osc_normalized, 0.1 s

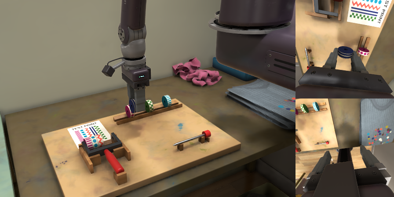R 339 -88 314, 0 0 -100, 0 -100 0, 94. L 455 205 115, 0 0 -100, 100 -8 0, 42. Base. Camera -295 588 529, 79 -44 -43, -51 -86 -4

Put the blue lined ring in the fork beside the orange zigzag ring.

[0.000, 0.000, 0.000, 0.000, 0.000, 0.000, -1.00, -0.053, 0.145, -0.006, -0.001, -0.007, 0.009, 0.32, 0.000, 0.000, 0.000]
